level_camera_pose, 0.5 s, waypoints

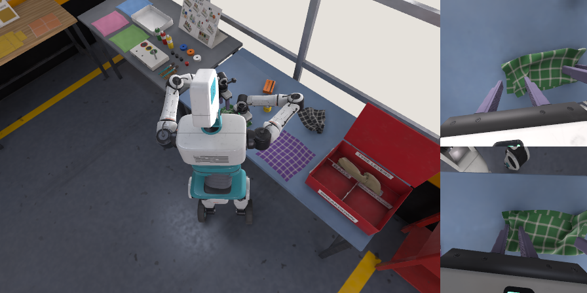R 32 1476 976, -1 100 0, -60 -1 80, 27. L -86 1435 1119, 0 100 0, 61 0 -79, 60. Base. Camera 1489, -7 87 48, 100 8 0
R508869494499600500440499580027 L479859530500600500561500421060 B500500500

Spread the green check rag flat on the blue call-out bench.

R508870494500600500440500580036
